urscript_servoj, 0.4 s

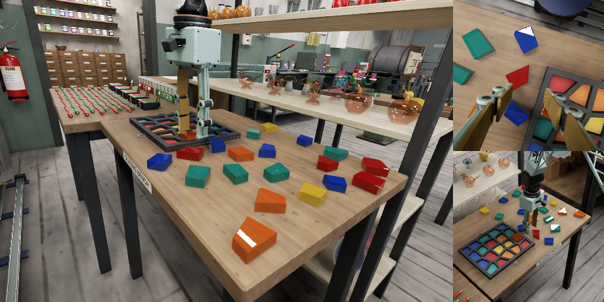R joints 7 42 118 1 20 -17, 699 -84 880, 1 1 -100, -14 99 1, 68. Torso joints 165. Camera 384 -637 1073, 57 72 -38, 80 -60 6
servoj([0.1281, 0.7350, 2.0576, 0.0223, 0.3433, -0.2916])
rq_move(156)
set_torso([0.165])

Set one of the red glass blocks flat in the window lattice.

servoj([0.1794, 0.7368, 2.0883, -0.0125, 0.3153, -0.3726])
